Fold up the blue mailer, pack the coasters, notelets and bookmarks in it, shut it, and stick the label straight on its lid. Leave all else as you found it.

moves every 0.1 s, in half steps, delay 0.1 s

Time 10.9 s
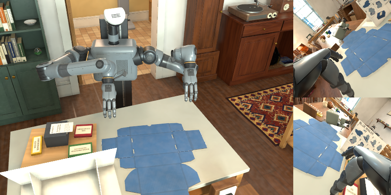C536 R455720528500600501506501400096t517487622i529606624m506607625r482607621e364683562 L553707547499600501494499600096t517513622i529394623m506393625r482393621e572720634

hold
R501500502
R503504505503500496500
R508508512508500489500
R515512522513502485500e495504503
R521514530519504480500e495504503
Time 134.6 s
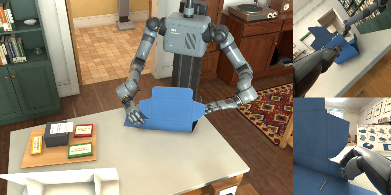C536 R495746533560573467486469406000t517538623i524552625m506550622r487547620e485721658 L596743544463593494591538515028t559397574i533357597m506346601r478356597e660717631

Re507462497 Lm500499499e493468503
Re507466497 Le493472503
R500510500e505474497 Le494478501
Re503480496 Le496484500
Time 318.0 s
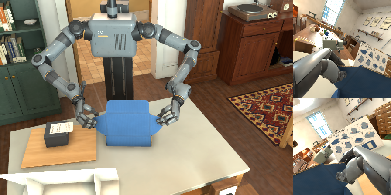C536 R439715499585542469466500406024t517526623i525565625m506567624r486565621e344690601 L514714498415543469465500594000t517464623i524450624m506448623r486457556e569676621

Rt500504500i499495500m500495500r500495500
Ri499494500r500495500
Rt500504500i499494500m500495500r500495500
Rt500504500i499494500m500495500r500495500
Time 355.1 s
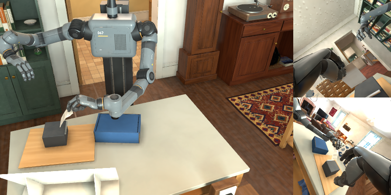C536 R341689557529593476571463440056t517510624i527583625m506583625r484583621e325681662 L405707513421558480556582514000t517460622i524446624m506447623r486458557e500710595

L520500510497464499500e557530537
R508502498 L528504511497464499500e562524537
R542516486503498505500 L536508514500464500500e557522541
R576530473508496512500 L543512515500464500500e552520544
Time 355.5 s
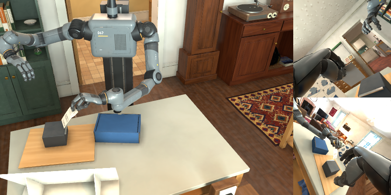C536 R344691556527593477572464440056t517510624i527583625m506583625r484583621e324680662 L410708515428558462552581527000t517460622i524446624m506447623r486458557e513716603

R593534467510496515500 L550512516498464501500e557512539
R596536465510496515500 L554510516498464501500e577490521
R596536465509496514500 L556504520498464501500e603450488
R595536466508496512500 L559504521498464501500
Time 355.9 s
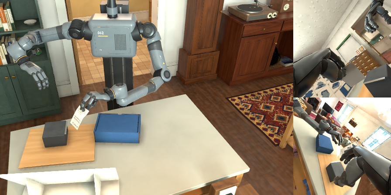C536 R365699548517597486577478441056t517510624i527583625m506583625r484583621e321671653 L422711518442558443542581540000t517460622i524446624m506447623r486458557e531712606

R596536465508496512500 L563504521498464501500
R595534468508496512500 L563508521499462498500e543488521
R592532469508496512500 L562506523499462498500e528502531
R592534469507496510500e514528413 L560504523499464498500e516512539
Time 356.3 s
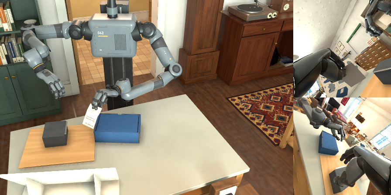C536 R385707542508600494581490442056t517510624i527583625m506583625r484583621e320660636 L437712523460557428529582549000t517460622i524446624m506447623r486458557e543707610

R596534470505496511500e525564408 L556504520499464498500e505518538
R599534470508496512500 L553502519499462498500e497522535
R599534470508496512500 L546502518500462500500e486524531
R599536470509496514500 L538504515500462500500e476528525
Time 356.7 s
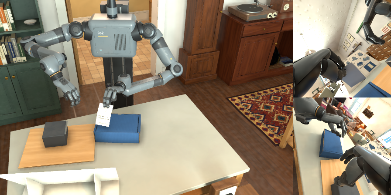C536 R406715535499600501583501445056t517510624i527583625m506583625r484583621e328674615 L450712527481557420515582556000t517460622i524446624m506447623r486458557e543711618

R598538473510494515500 L530508512499464498500
R588538476510494515500 L521510508499468498500
R555524485505496511500 L511506504499482498500
L503504501502494499500
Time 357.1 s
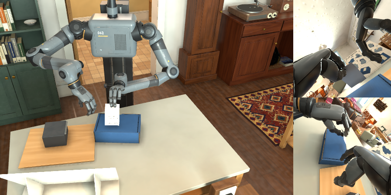C536 R423722530488599507585514449056t517510624i527583625m506583625r484583621e341681598 L455714529499557418503582557000t517460622i524446624m506447623r486458557e537717621

hold
R499498503
Lt499496499i500504498m500501500
hold
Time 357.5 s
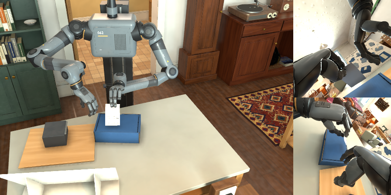C536 R423722531488599507585514449056t517510624i527583625m506583625r484583621e341681598 L455714529499558418503582558000t517460622i524447624m506446624r486458557e537717621

R502500499 L503500496
R502500499 L501500497
L499500498
Li500503499m500503498
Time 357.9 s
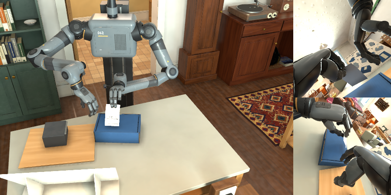C536 R423722530488599507585514449056t517510624i527583625m506583625r484583621e341681597 L455714528499558418503582558000t516460622i524447623m506446624r486458557e537717621

hold
hold
R500498500 L504504494499498498500t500498499i500502499m500501500
L505510487
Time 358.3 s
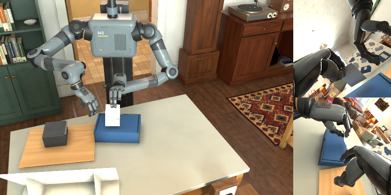C536 R423722530488599507585514449056t517510624i527583625m506583625r484583621e341681597 L456714528500558418503582557000t516460622i524447623m506446624r486458557e537717621

L503512483499498498500
L504514485i500502500
L503514492t500498500
L501514497
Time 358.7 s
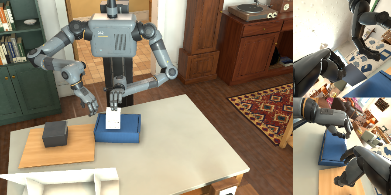C536 R423722530488599507585514449056t517510624i527583625m506583625r484583621e341681597 L456717524501557418503582557000t516460622i524447624m506446624r486458557e536717620

L500514500
L501514502t500497499
L500516504t500496499
L500516509i500503499
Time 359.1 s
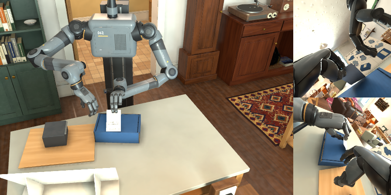C536 R423722530488599507585514449056t517510624i527583625m506583625r484583621e341681597 L456721525501557418503582557000t516460622i524447624m506446624r486458557e536717621

L500516513m500502499
R504502500 L501516517
R526508494 L501516515499500498500
R549516487 L500518513e504498503
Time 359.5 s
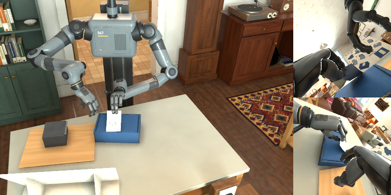C536 R425723530488599507585514449056t517510624i527583625m506583625r484583621e343682596 L456724528501557418504582557000t516460623i524447624m506446624r486458557e537718623

R559520485 L502520513
R559520485 L503520510
R558520486 L501522511
R558520486 L499520512
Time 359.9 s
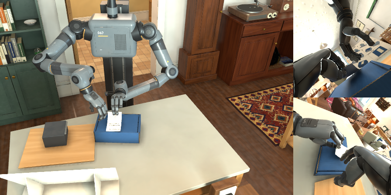C536 R438727526488599507585514449056t517510624i527583625m506583625r484583621e353685589 L457729531502557418504582557000t516460623i524447624m506446624r486458557e537718624

R559520485 L498520510
R556518487 L499520507
R534510493 L502512504
R511502499499502498500
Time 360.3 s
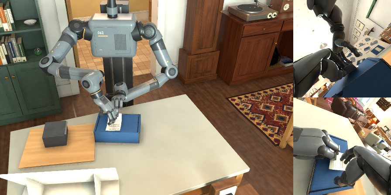C536 R449731524487599507585514449056t517510624i527583625m506583625r484583621e362687585 L457733532502557418504582557000t516460623i524447624m506446624r486458557e537718626

hold
hold
hold
L500500500
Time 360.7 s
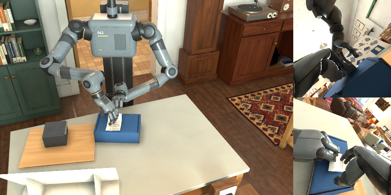C536 R449731524488599507584514448056t517510624i527583625m506583625r484583621e362687585 L456733532502557418504582557000t516460623i524447624m506446624r486458557e537718626

L499500503
R500500500
hold
R500500500
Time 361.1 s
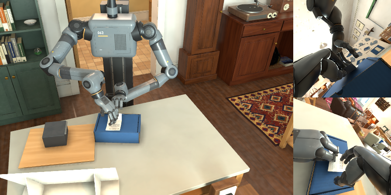C536 R449731524488599507584514448056t517510624i527583625m506583625r484583621e362687585 L456733533502557418504582557000t516460623i524447624m506446624r486458557e537718626

hold
hold
L499496503500496500500
L496492506500494500500
L495494507500492500500
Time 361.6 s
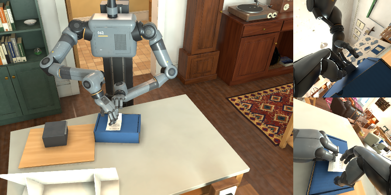C536 R449731524488599507584514448056t517510624i527583625m506583625r484583621e362687585 L456732533503557418502582557000t516460623i524447624m506446624r486458557e536719626

L495496507500492500500
L495500507500492500500
L496504506500492500500
L497506504
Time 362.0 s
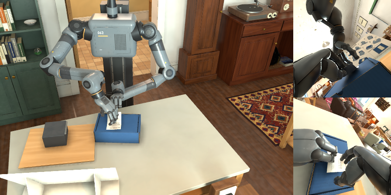C536 R449731524488599507584514448056t517510624i527583625m506583625r484583621e362687585 L455732535509557418499582557000t516460623i524447624m506446624r486458557e532721627

L500506500
hold
hold
hold
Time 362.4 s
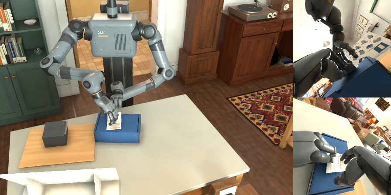C536 R449731524488599507584514448056t517510624i527583625m506583625r484583621e362687585 L455733534509557418498582557000t516460623i524447624m506446624r486458557e532721627

R500508500
R500518500
R500522500
R500522500
R500520500
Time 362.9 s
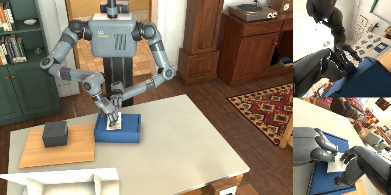C536 R449735524488599507584514448056t517510624i527583625m506583625r484583621e362689586 L455733534509557418498582557000t516460623i524447624m506446624r486458557e532721627

R498520501i500501500 Lt501495498m500501500
R496522502 Lt501494498
R496520502i500503500 Lt501492498m500502500
Rm500502500 Lt501491497i500504499m500502499
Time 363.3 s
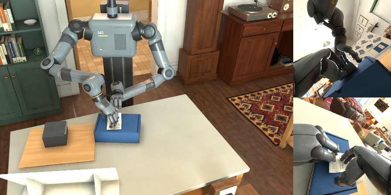C536 R450736524490599506585511448054t517511624i527580624m506582625r484583621e362690586 L455733534509557418499582557000t517461623i524447624m506447624r486458557e532721627

Ri500505501
Rm500503500 Li500505498m500503499
R496512502i501506501
R496506502
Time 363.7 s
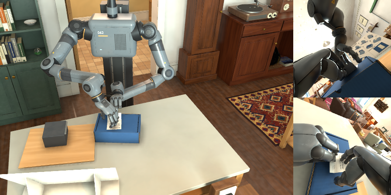C536 R450736524490599506585511448055t517511624i527580625m506583624r484583621e362690586 L455733534509557418499582557000t517460623i524447624m506447624r486458557e532721627

Ri501506500 L501498502500504500500
R498506501i501506500m500499500 L504496503500506500500
L506496504500508500500
L508496503500508500500
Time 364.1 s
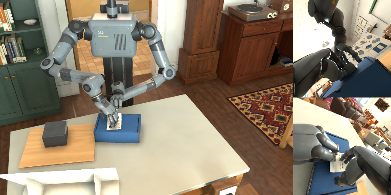C536 R450735524489599507585512448057t517511624i527584625m506584624r484583621e362689586 L456733535506557418501582557000t517461623i524447624m506447625r486458557e534720627

L507498501500508500500
L506498499500508500500
hold
Ri500501500
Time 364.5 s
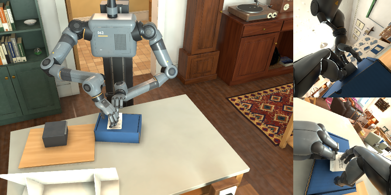C536 R450735524489599507585513448058t517511624i527586625m506583624r484583621e362689586 L457733535502557418504582557000t517461623i524447624m506447624r486458557e538718627

hold
Ri500499500
R498504501
R498494501
R494484501i500498500
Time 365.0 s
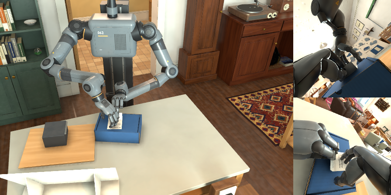C536 R450735524489599507585513448057t517511624i527585625m506583624r484583621e362689586 L457732534502557418504582557000t517460623i524447624m506447624r486458557e538718627

R473482508501502502500
R450488517i500498500
R439494520500504500500
R440500518
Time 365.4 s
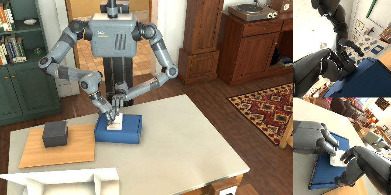C536 R442732526488599507584514447056t517511624i527584625m506583624r484583621e354688590 L457732535502557418504582557000t517460623i524447624m506447624r486458557e538718627

R458510514
R477518507501502502500
R492522502
R500522500
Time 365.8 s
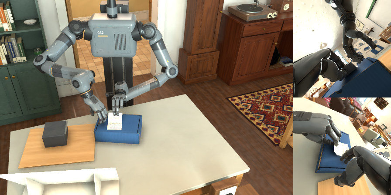C536 R434736529488599507583514445056t517511624i527583625m506583624r484583621e350689594 L457733535502557418504582557000t517460623i524447624m506447624r486458557e538718627

L498498496503500501500
L497498490506500499500
Ri500502500 L497498488509500500500
L497496488509500500500
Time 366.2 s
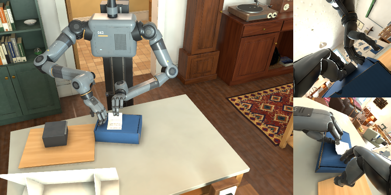C536 R434736529489599507583513445055t517511624i527582624m506582624r484583621e350689594 L457732534502560420504580560000t516460623i524447624m506447625r486458557e537719627

Rm500502501 L495494489508500498500e498498487
Ri500503501 L495494489508500498500
L496494491509500500500
R499510503503500501500i500504501 L496492491507500501500
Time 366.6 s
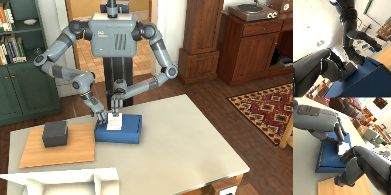C536 R434736529489599506583513445055t517511624i527581625m506582624r484583621e350689594 L456731532503565424504576565000t516460622i524447624m506447625r486458557e536718625

L497492490504502500500
R501512502m500502500 L497492490506502499500
L497492490506500499500t503492498m500504498
Ri500505500 L500492491506498499500
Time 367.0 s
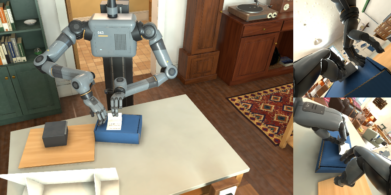C536 R434736529489599507583512445055t517511624i527582625m506583625r484583621e350689594 L456730530502569427505573569000t517459622i524447624m506447625r486458557e536718624

Rm500502501 L500492491506500499500
L500492491506500499500
L502492490504500500500
Ri501505499 L502492490505500502500
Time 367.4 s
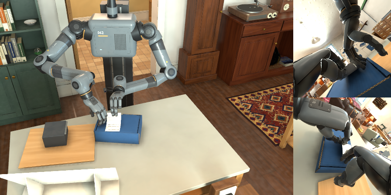C536 R434736529489599506583512445056t517511624i527582625m506583625r484583621e350689594 L456728529502572431505569572000t517460623i524447624m506447625r486458557e535718623

Rm500502500 L502492490507500501500
L500492491506500499500
Ri500503500 L500492491506500499500
L501492493506500499500
